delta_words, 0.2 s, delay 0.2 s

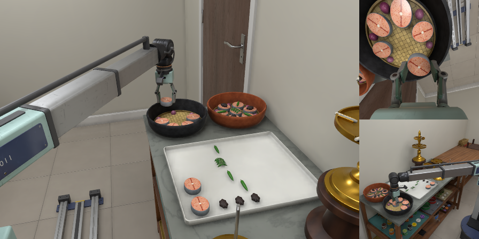R -76 544 1170, 1 100 0, -99 1 12, 53. Base. Camera 647, -2 48 88, 100 3 0

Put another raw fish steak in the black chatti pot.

R down 18 away 1 tipaway 0 close 2 B500500500
